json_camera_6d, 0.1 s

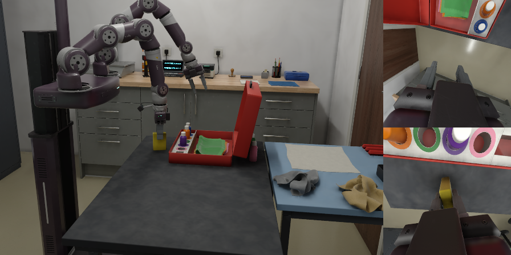R -150 39 1721, -2 96 27, 15 27 -95, 28. L 43 -199 1890, 33 89 31, -94 27 22, 49. Base. Camera 586, 1 -96 -28
{"right": {"position": [-0.150, 0.039, 1.721], "rotation": [0.988, -0.018, 0.152, 0.151, 0.273, -0.950], "gripper": 0.028}, "left": {"position": [0.043, -0.199, 1.890], "rotation": [-0.112, 0.360, -0.926, -0.938, 0.269, 0.218], "gripper": 0.049}, "base": [0.000, 0.000, 0.000]}

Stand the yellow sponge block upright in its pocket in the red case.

{"right": {"position": [-0.149, 0.038, 1.720], "rotation": [0.988, -0.017, 0.152, 0.150, 0.273, -0.950], "gripper": 0.025}, "left": {"position": [0.043, -0.199, 1.890], "rotation": [-0.112, 0.360, -0.926, -0.938, 0.269, 0.218], "gripper": 0.049}, "base": [0.000, 0.000, 0.000]}
